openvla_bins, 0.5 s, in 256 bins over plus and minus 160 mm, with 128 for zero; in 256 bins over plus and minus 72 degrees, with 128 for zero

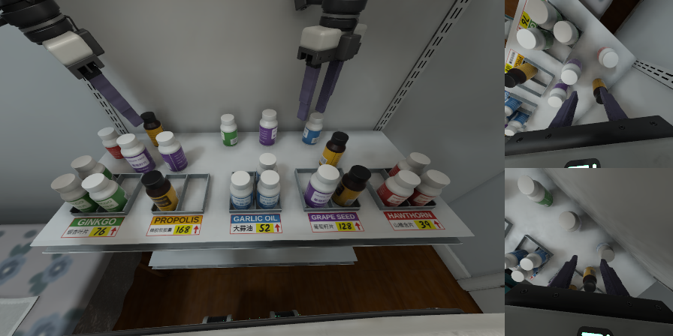R 151 -146 427, -1 67 74, 83 -41 38, 56. L -299 -130 412, 15 54 83, -73 -50 46, 55. Base. Head -3 48. Camera 350, 0 -67 -74

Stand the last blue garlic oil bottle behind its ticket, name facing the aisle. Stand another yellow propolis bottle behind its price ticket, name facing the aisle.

153 115 155 137 121 129 111 131 102 154 138 113 100 110 128 128 128 128 128
